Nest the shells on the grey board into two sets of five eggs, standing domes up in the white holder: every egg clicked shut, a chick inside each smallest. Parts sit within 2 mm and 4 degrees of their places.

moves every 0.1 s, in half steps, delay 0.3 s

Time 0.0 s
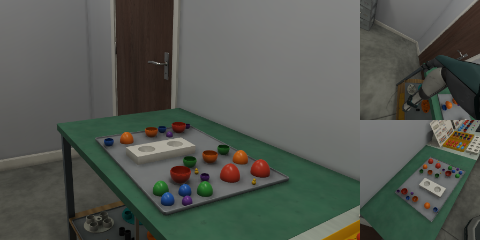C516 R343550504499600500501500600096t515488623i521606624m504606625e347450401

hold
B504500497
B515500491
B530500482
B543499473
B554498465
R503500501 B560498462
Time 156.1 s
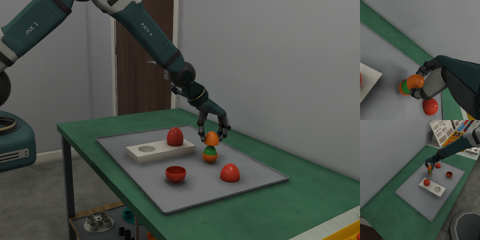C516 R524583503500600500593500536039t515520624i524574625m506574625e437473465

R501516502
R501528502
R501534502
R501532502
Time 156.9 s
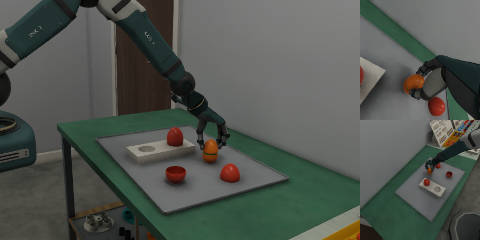C516 R525591504500600500593500536041t515519624i524574625m506575625e440477466

hold
hold
R500508500t501514498i499493499m500493498
R500514500t502522495i499489498m500489497
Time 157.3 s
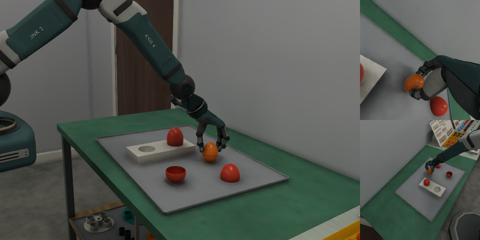C516 R525592504500600500593500536041t515518624i524574625m506575625e441477467

R500520500t502527494i499487498m500488497
R500524500m500488497
R500528500
R500530500
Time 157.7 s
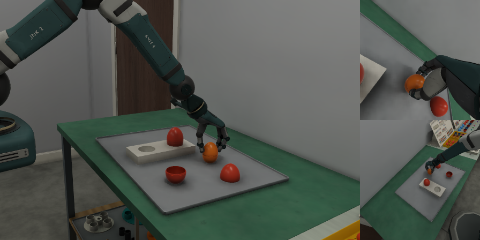C516 R525592504501600501593499536041t515518624i524573625m506574625e441478467

hold
hold
R498514501
R498498501
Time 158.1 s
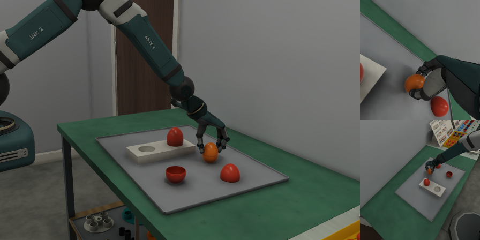C516 R525593504501600501593499536041t515518624i524573625m506573625e442478467

R500486500
R498472497
R490454487i498487497m500487496
R478446472500502500500
R460450447500506500500
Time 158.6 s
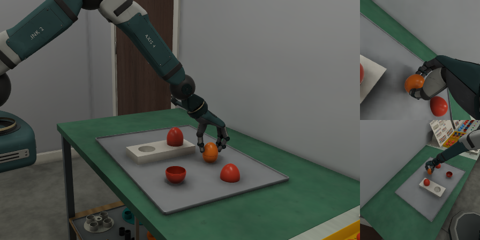C516 R525590504500600500593500536040t515519624i524574625m506574625e440476466

R445462426500510500500
R435478415500512500500
R435490411500514500500
R435498411501516502500
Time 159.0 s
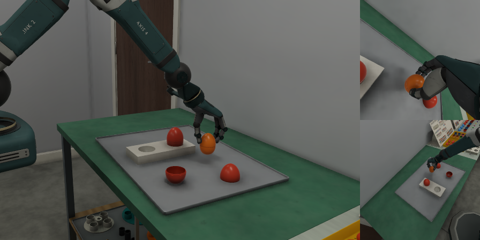C516 R519581496500600500594500533040t515519624i524574625m507574625e431467460

R437502414499516503500
R446506425498512501500
R459508438498510501500
R474510458498508501500
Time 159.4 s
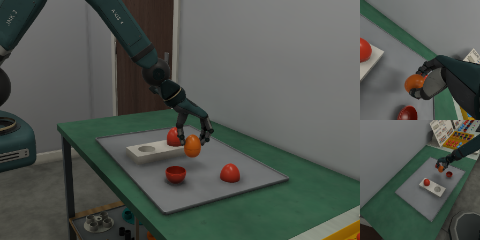C516 R506579478501600501597499523040t515519624i524574625m507574625e421459453

R484512475
hold
R499504494
R501500497
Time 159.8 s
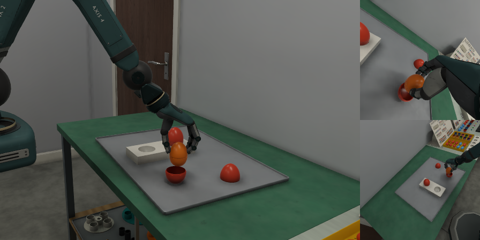C516 R498580467501600500599499517040t515519624i524574625m507574625e418457450

hold
R500500500
R500508500500502500500
R500518500
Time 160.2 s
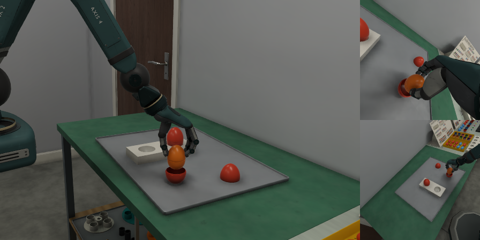C516 R497581466500600500599500517040t515519624i524574625m507574625e418458449

R500530500
R499536498
R499536498
R500532500500500500500
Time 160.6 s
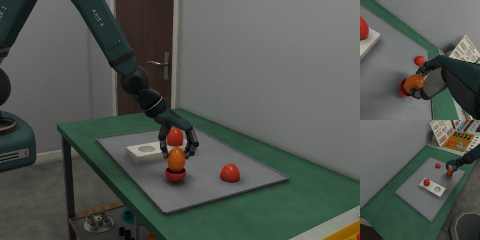C516 R497584466500600500599500516040t515519624i524574625m507574625e421459450

R500522500
R500512500
hold
hold
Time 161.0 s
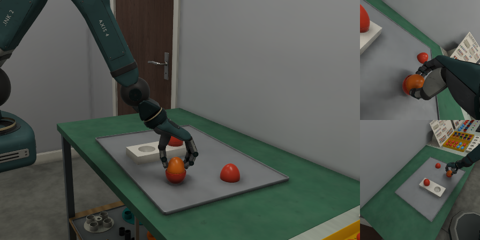C516 R497591466500600500599500516040t515519624i524574625m507574625e426462451

hold
Rt501515498i499493499m499492498
Rt500501500i500499500m500499500
Rt500498500i500502500m500502500
Rt500497500i500504500m501504500
Rt500494500i500508500m500508500
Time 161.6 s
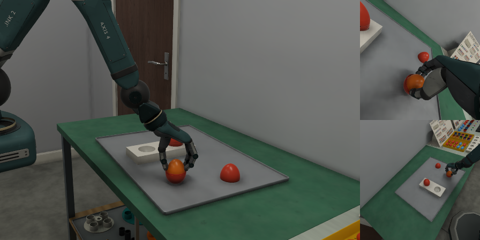C516 R497591466500600500599500516041t515518625i524574625m506574625e426462451

Rt500494500
Rt500496500m500504500
Rt501499500i499501500
R500494500m500499500
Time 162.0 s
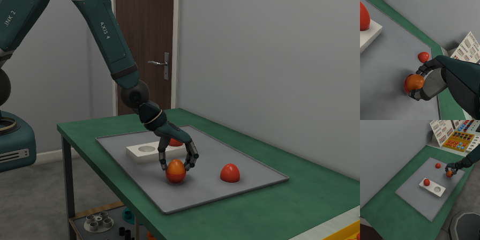C516 R497591466500600500599500516052t515513625i524580626m507580626e426462451

R500482500
R503466501t500501500
R508450502
R532450506
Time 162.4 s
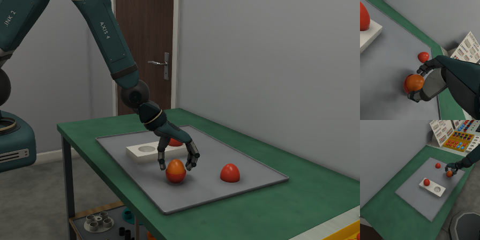C516 R497590466500600500599500516056t515511625i524582626m507582626e425461450

R568464514
R597484520
R608494522500498500500
R605502521
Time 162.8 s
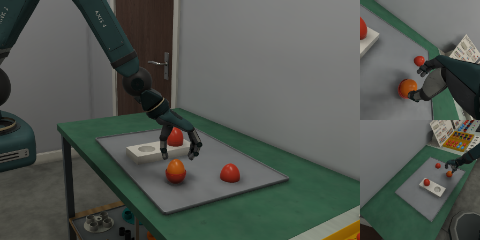C516 R502581467500600500599500516055t515512625i524582626m507582626e422460450

R603510521
R593520520
R573528516
R546532509
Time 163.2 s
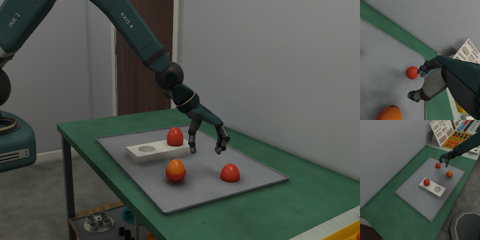C516 R523580472499600500599501517055t515512625i524582626m507582626e435468453

R524530504
R507520500
R502508499
R500502500
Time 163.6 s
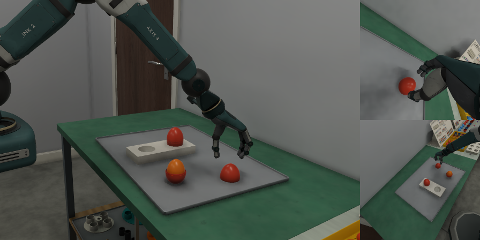C516 R537586475499600500599501517055t515512625i524582626m507582626e444476454

hold
hold
R498510501t500496500i500504500m500504500
R500520500
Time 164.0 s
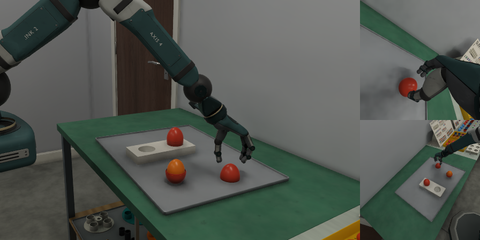C516 R537588475500600500599500517055t515512625i524582626m507582626e444477454

R500532500
R500538500
R497538499
R500532500
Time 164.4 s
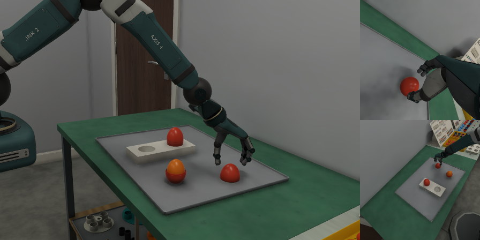C516 R537592475500600500599500517062t515508625i524586626m507585626e446479455

R500522500
R500510500
R500504500
hold
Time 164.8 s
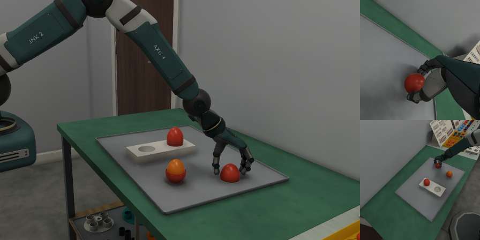C516 R537598475500600500599500517063t515508625i524586626m507585626e449483455

hold
hold
Rt500505500i500496500m500495500
hold
Ri500496500m500495500
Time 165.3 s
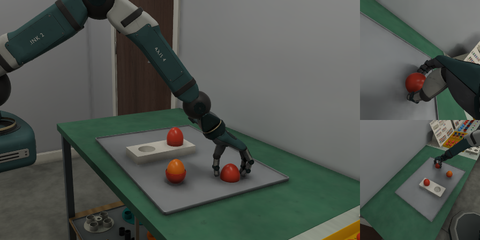C516 R537599475500600500599500517063t515508625i524586626m507585626e449483455

Rt500504500i500495500m500495500
Rm500498500
Rt500499500i500495500m500500499
Rt500501500i500499500m500498500
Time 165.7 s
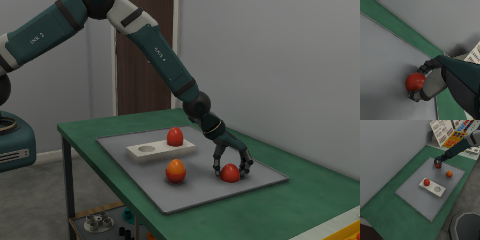C516 R537599475500600500599500517053t515512625i524580626m507580626e449483455

Rt500505499i500498499m500496499
Rt501510499i500497499m500495499
Rt501511499i500496500m500495499
R500496500t500511499i500495500m500494499
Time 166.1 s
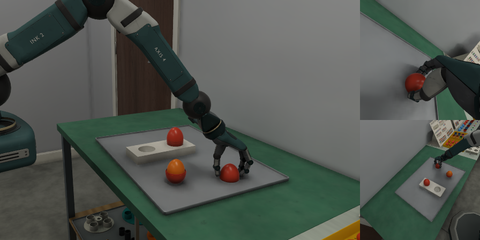C516 R537599475500600500599500517051t515512624i524579625m507579625e449483455

R500488500t500511499i499494500m500493499
R497474499
R496458500
R487442499
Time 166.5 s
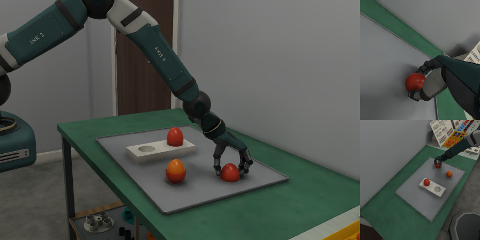C516 R537597475500600500599500517049t515514624i524577626m507578625e449482455

R472430494
R451430490
R432444486
R418464483
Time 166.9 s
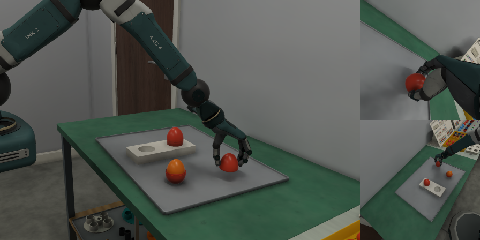C516 R534587474500600500599499517048t515514624i523577626m507577625e442475454

R410480481
R407492483
R407500483499500503500
R417504484
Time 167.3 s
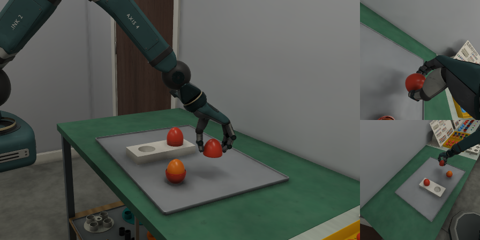C516 R519578471501600500599499517048t515514624i523577626m507577625e429464451

R432506486
R451508490
R470510493501502502500
R485508495
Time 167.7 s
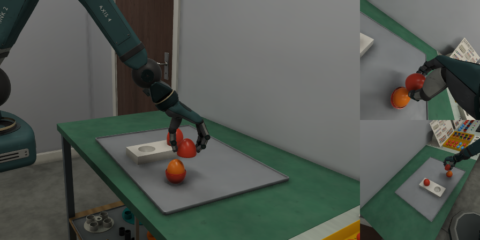C516 R501578467501600500599499517048t515514624i523577626m507577625e418458449

R494504499
hold
hold
hold
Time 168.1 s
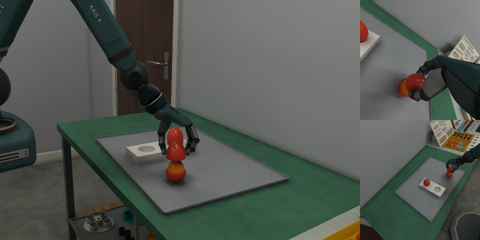C516 R497580466500600500599500516048t515514624i523577626m507577625e417457449

R500510500
R500520500
R503532501
R504538500
R503538501
R500532500
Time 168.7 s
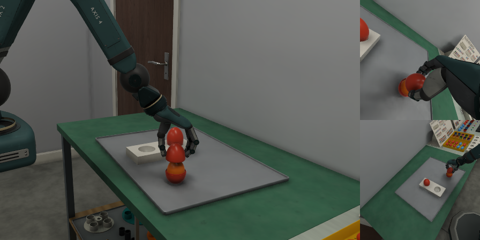C516 R497584466500600500599500516048t515514624i523577626m507577625e420459450

R500520500
R500510500
R500504500
hold
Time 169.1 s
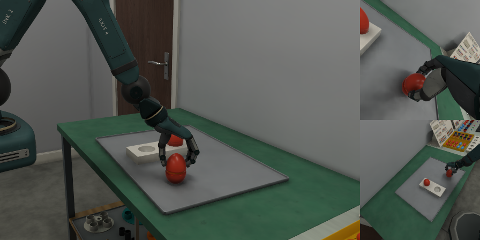C516 R498590466500600500599500516049t515513624i523577626m507578625e426462451

hold
R500508500t502520497i500492499m499491498
R500514500t503528494i499488497m499487496
R500518500t503529494
R500522500i499488498m500487497
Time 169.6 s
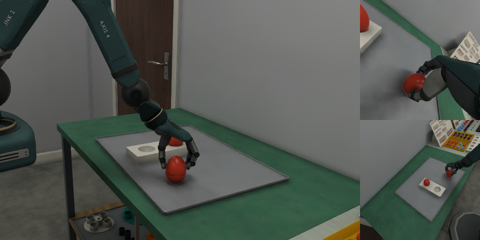C516 R498591466500600500599500516050t515513624i523577626m507578625e426462451

R499524498t502529494i499488498m500487497
R499526498
hold
hold
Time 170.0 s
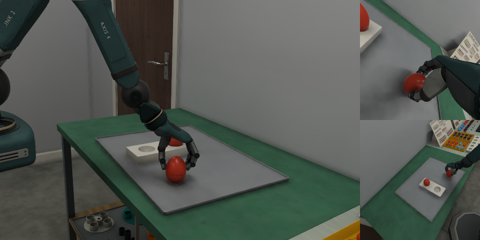C516 R498591466500600500599499516049t515512624i524576625m506577624e427463451

R500510500
R500496500
R498486501
R497474502500498500500
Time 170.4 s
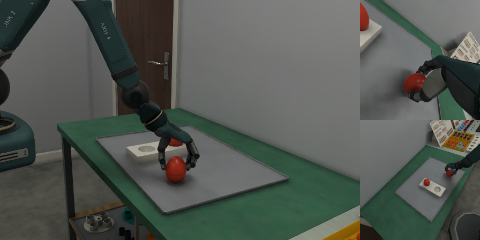C516 R498591466500600500599500516049t515512624i524576625m506577624e427462451

R491462513499496498500
R485456528500492500500
R472460553500486500500
R460468572500480500500
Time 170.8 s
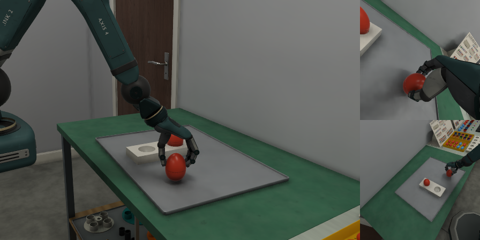C516 R497585468500600500598500518049t515513624i524577625m506577625e422460450

R455480582500478500500
R452490586501476502500
R452496589501476502500
R451500592501476502500
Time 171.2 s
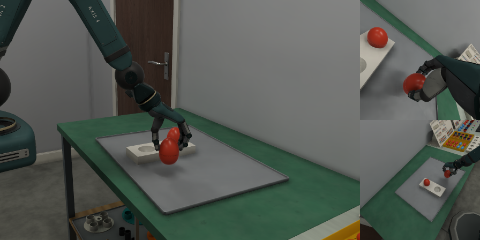C516 R490580480500600500596500529049t515513624i524577625m506577625e413456453

R452502589500476500500
R452502586500476500500
R459506575502480499500
R467508561503484501500
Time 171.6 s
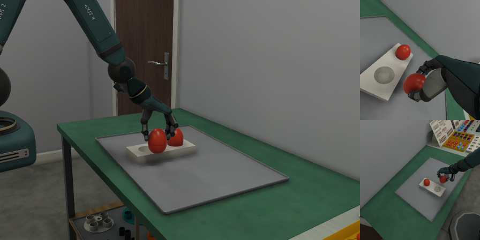C516 R480579497500600499589500546049t515513624i524577625m506577625e410455457

R476512541501490502500
R485510526501494502500
R494508513
hold
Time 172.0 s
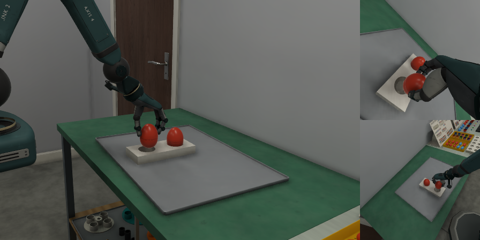C516 R473581509500600500583500556049t515513624i524577625m506577625e409456461

hold
hold
R498508501
R498518501
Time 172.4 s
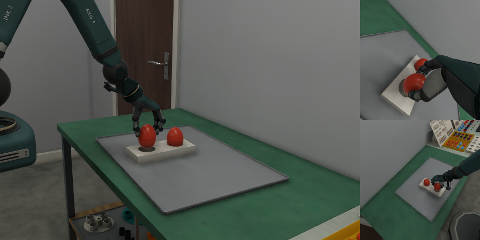C516 R473582510500600500582500557049t515513624i524577625m506577625e410457462

R498526501500498500500
R498528501
R498520501
R500512500
hold
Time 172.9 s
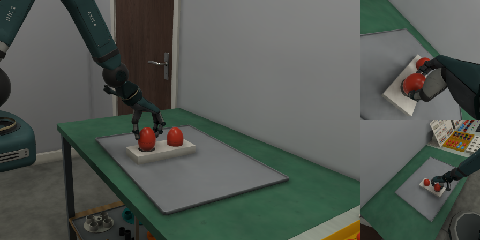C516 R472586510500600500582500557049t515513624i524577625m506577625e414458465

hold
hold
Rt501514498i499493499m500493498
Rt500501500i500499500m500499500
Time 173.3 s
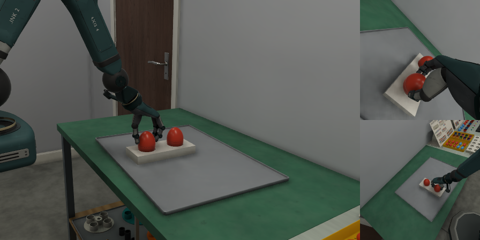C516 R472588510500600500582500557049t515513624i524577625m506577625e415459466

Rt500498500i500502500m500502500
Rt500496500i500504500m500504500
Rt500494500i500508500m500508500
Rt500496500i500507500m500507500
Rt500499500
Rm500501500
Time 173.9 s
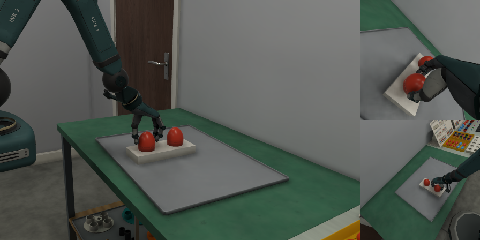C516 R472588510500600500582500557058t515508624i524581625m506582625e415459466

R500494500
R500482500
R499466498
R499448498
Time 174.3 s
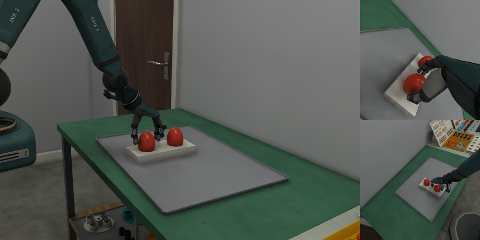C516 R472588510500600500582500557064t515507624i524586625m506586625e414459466

R496430498
R492412495
R484408489
R470414479
